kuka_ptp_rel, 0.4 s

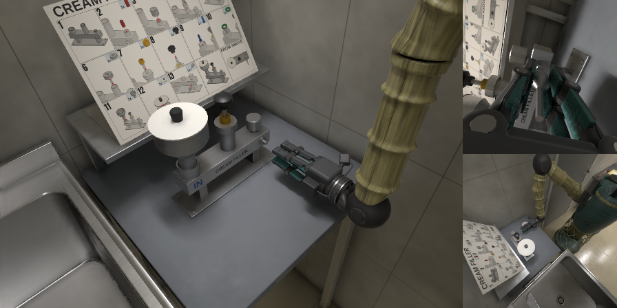R joints 134 27 -13 135 -22 93 81, 674 -426 80, 99 -11 0, 0 1 -100, 20. Torso joints 540. Camera 341 87 666, 51 -51 -69, -75 -66 -7

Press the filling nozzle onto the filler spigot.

PTP_REL {A1 -0.08, A2 0.07, A3 0.20, A4 -0.56, A5 0.00, A6 -0.38, A7 -0.03}
GRIP(12.0)
